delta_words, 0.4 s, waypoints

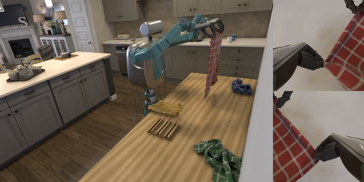R 499 225 1218, 53 77 -37, 75 -62 -22, 0, tips 15 40 125, 20 53 126, 5 50 127. L 636 226 1411, 53 76 -36, -47 62 63, 0, tips 15 -39 125, 22 -51 126, 3 -48 126. Base. Camera 1616, -5 43 90, 99 11 0

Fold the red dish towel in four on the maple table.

R right 0t503524490i500484493m500489494 L right 4 away 6 tipaway 0t501489497i498507498m501505497 B500500500
